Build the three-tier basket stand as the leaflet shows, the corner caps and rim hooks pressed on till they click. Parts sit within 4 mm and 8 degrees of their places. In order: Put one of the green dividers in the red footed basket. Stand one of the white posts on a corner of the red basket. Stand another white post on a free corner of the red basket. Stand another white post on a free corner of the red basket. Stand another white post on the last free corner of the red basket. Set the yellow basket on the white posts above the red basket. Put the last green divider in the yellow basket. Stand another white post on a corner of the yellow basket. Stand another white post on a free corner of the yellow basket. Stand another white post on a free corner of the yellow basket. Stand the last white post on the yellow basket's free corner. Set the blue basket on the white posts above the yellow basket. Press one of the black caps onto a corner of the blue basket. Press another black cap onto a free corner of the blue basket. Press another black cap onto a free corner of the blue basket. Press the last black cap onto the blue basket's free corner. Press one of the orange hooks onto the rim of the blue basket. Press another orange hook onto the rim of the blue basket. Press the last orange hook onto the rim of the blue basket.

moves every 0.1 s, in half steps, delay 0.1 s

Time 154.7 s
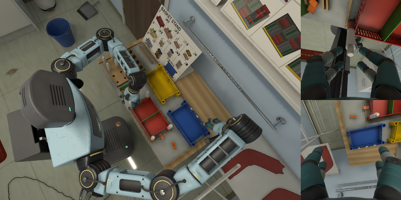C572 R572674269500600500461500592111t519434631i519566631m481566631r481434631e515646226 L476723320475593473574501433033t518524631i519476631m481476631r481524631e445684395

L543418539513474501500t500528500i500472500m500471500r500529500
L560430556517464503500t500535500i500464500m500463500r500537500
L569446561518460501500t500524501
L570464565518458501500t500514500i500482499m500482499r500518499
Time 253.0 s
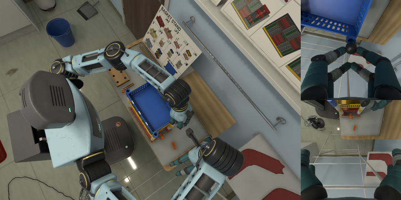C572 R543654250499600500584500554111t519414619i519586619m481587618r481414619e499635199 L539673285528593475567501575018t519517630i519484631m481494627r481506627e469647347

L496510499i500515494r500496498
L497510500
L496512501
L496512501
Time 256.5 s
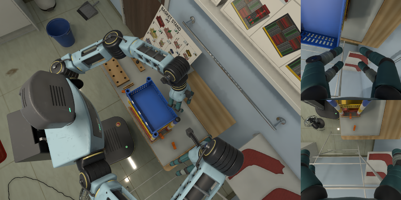C572 R543654251499600500584500554111t519414619i519586619m481587618r481414619e499634199 L538671307527593474567502575034t518525631i519475631m481475631r481524631e466648363

L474530628
L470536626
L464540627
L460542625
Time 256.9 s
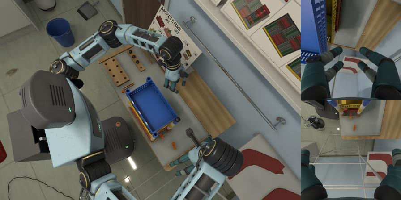C572 R543654250499600500584500554111t519414619i519586619m481587618r481414619e499635199 L535676330527593474567502575034t518525631i519475631m481475631r481524631e458653381

L454546622501500501500
L450548618
L445550614
L441552610
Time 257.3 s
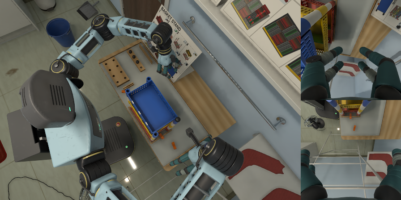C572 R543654251499600500584500554111t519414619i519586619m481587618r481414619e499635199 L529683350527593474567502575034t518525631i519475631m481475631r481524631e446660395

L437556606503502500500
L435560602
L432562599
L431566595
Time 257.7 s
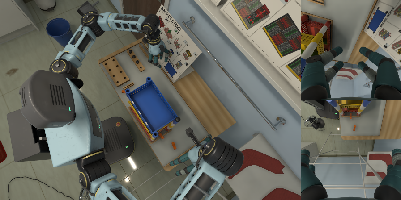C572 R543654251499600500584500554111t519414619i519586619m481587618r481414619e499635199 L517694372528593474567500574034t518525631i519475631m481475631r481524631e431666404

L428572589
L428576583
L429582576500500500500
L430588569
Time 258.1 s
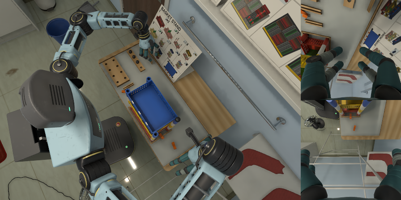C572 R543654251499600500584500554111t519414619i519586619m481587618r481414619e499635199 L505707389528593475567500574034t518525631i519475631m481475631r481524631e414672409

L435598562
L440606553
L448614545
L460620533
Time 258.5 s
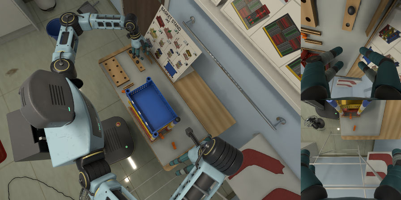C572 R543654251499600500584500554111t519414619i519586619m481587618r481414619e499635199 L494722399528592474567500574034t518525631i519475631m481475631r481524631e401675409

L471620522
L482612513
L490592504
L496568499e514512500
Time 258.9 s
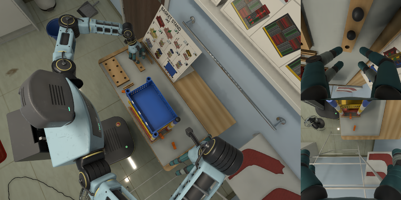C572 R543654251499600500584500554111t519414619i519586619m481587618r481414619e499635199 L488746406528593474567500574034t518525631i519475631m481475631r481524631e398678409

L497542497
L499518499
L499506499
hold
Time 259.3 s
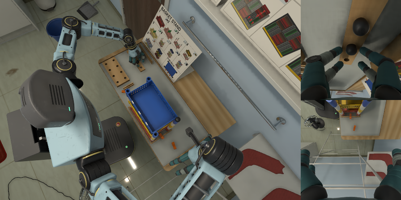C572 R543654251499600500584500554111t519414619i519586619m481587618r481414619e499635199 L487756406528593474567500574034t518525631i519475631m481475631r481524631e400680409

hold
L501498499
L503496497t500495500i500505500m500506500r500495500
Lt500489500i500511500m500511500r500489500
Lt500496500i500503500m500503500r500497500
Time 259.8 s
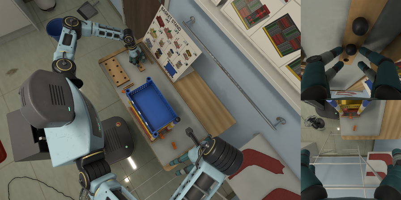C572 R543654251499600500584500554111t519414619i519586619m481587618r481414619e499635199 L488756406528593475567500574030t518523631i519477631m481478631r481523631e400680409

L499498499t500491497i500514495m500515495r500485495
L499496499t500493497i500513496m500511496r500489496
L499480499t500492497i500514495m500511496r500489496
L499458499t500491497i500515495m500506498r500494498
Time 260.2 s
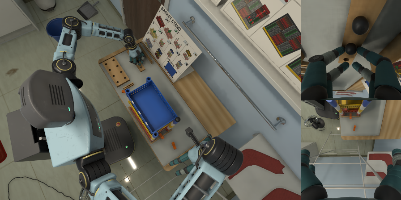C572 R543654251499600500584500554111t519414619i519586619m481587618r481414619e499635199 L488756406528593475567500574023t518520631i519481631m481491628r481509628e401680409

L497424492t500490497i500515495m500506498r500494498
L498396482t500489497i500516495m500506498r500494498
L499378466t500488496i500517494m500507497r500493497
L499374452t500488496i500519493m500508497r500492497
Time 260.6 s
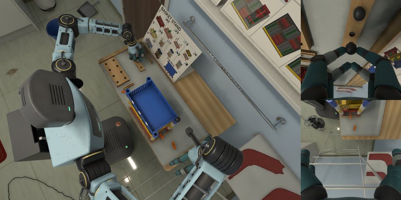C572 R543654251499600500584500554111t519414619i519586619m481587618r481414619e499635199 L488742404528593475567500574018t518517630i519483630m481494627r481506627e398677409

L500378436t500488496i500520492m500509496r500491496
L502384426t500487495i500522490m500510495r500490495
L501390418t500486495m500511494r500489494
L503394411t500485494i500524489m500512493r500488493
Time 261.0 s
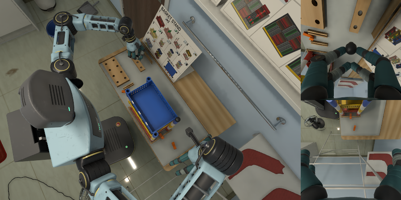C572 R543654251499600500584500554111t519414619i519586619m481587618r481414619e499635199 L488720393528593476567499575018t518517630i519483631m481494627r481506627e396673409

L504398407499504501500
Re503500503 L505400402499508501500t500484493i500526487m500514492r500486492e550478503
L505404399499512501500
L505406397500514500500t500482493i500528486m500516491r500484491
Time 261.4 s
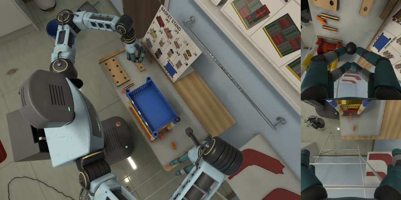C572 R543654251499600500584500554111t519414619i519586619m481587618r481414619e499635199 L489702376527593475569500573017t518517630i519483631m481494627r481505627e401671409

L508410394500516500500t500482492i500529485m500517490r500483490
L511412391499516501500t500481491i500530483m500518489r500482489
L512414389499516501500t500480491i500531482m500519488r500481488
L514418388499516501500i500532482m500520488r500480488
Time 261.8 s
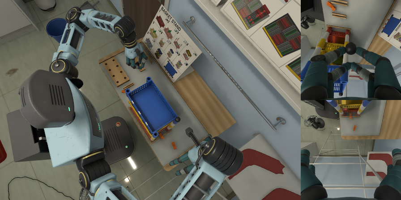C572 R543654251499600500584500554111t519414619i519586619m481587618r481414619e500635199 L491685358524593473575500566017t518516630i519483630m481495627r481505627e415665409

L516422385500518500500t500479491i500533481m500521487r500479487
L519428385500518500500
L522434382499518499500e592444442
L525440379497518500500e588444432
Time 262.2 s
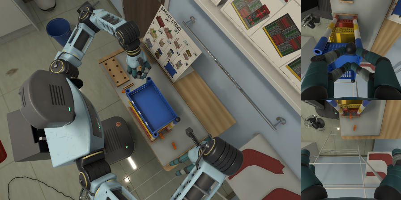C572 R543654251500600500584500554111t519414619i519586619m481587618r481414619e500635199 L494671337521593471582500558017t518516630i519484630m481495627r481505627e433657402

L529450378497518500500e585452424
L532460375499518499500
L535472372497518497500
L536482371497518497500
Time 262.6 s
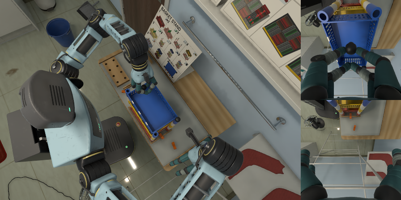C572 R543654251499600500584500554111t519414619i519586619m481587618r481414619e499635199 L500663315517594469588500548017t518516630i519484630m481495627r481505627e449648388

L536496371497516497500m500520487r500480487
L536508371497516497500
L535520372497514497500
L532528375497514497500
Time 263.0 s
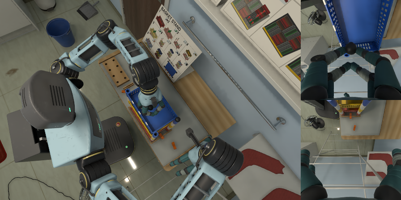C572 R543654250499600500584500554111t519414619i519586619m481587618r481414619e499635199 L507662291513593467592501538017t518516630i519484630m481495627r481505627e461643370

L526536386497510497500
L521540403496508496500
L513540435497506497500
L508536466
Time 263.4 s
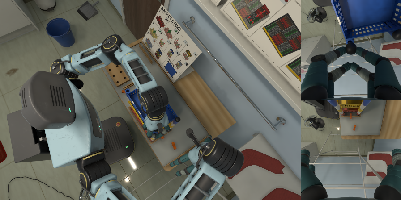C572 R543654250499600500584500554111t519414619i519586619m481587618r481414619e499635199 L511669270511593465595501532017t518516630i519484630m481495627r481505627e467643352

L503524489
Lt500482493i500530484m500517490r500483490
Lt500488496i500521490m500509496r500492496
L497498500499500499500t500492498i500516494m500503499r500497499
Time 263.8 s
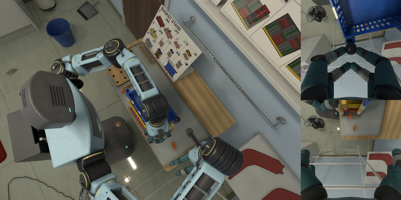C572 R543654251499600500584500554111t519414619i519586619m481587618r481414619e500635199 L512673268511593465595501531017t518517630i519484630m481495627r481505627e469646349

L497498500
Li500515494m500504498
L494500503501500499500
L492502503503500500500
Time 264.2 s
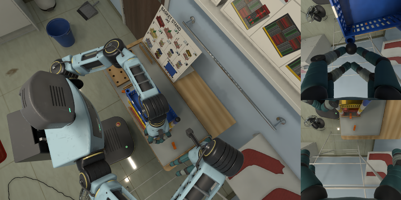C572 R543654250499600500584500554111t519414619i519586619m481587618r481414619e499635199 L512673267511593464595500531018t518518631i519484630m481494628r481506628e469646349

L492506503
L493508502
L496510501i500514494m500503498r500497498
L499510501t500491497
